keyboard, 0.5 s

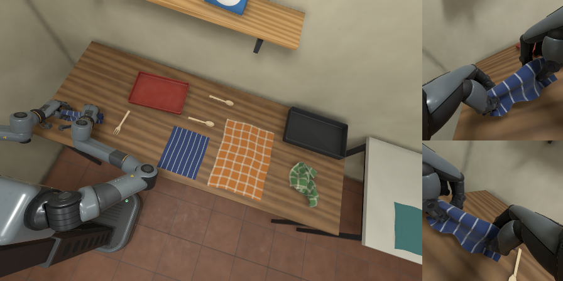R -507 1055 488, -19 96 22, 5 -21 98, 10, tips 17 29 124, 24 55 125, 6 55 124, -13 41 66. L -623 1054 497, 24 96 16, -15 20 -97, 12, tips 17 -30 124, 25 -58 125, 6 -59 125, -13 -41 64. Base. Camera 1146, 11 94 33, 99 -11 0

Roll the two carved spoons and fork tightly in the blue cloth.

R> x3 L> x4 B 10 0 -1.2
